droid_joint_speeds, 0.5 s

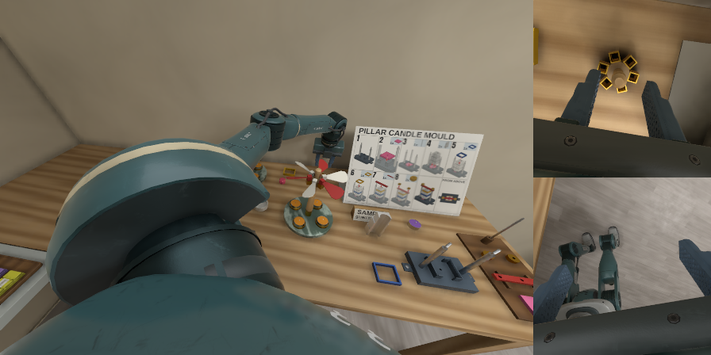R joints -18 141 39 84 -43 102 -154, 411 -301 1296, 0 0 -100, 0 -100 0, 110. L joints 78 46 -89 43 -99 71 -135, 597 507 890, 14 15 -98, 72 -70 0, 44. Torso joints 419. Base. Head 61 41. Camera 71 74 1356, 37 66 -65, 87 -49 0

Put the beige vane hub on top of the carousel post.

[0.00, 0.00, 0.00, 0.00, 0.00, 0.00, 0.00, 0.00, -0.08, -0.03, 0.00, -0.06, 0.01, -0.08, -0.02, 0.74, 0.000, 0.000, 0.000, 0.000, 0.00, 0.00]
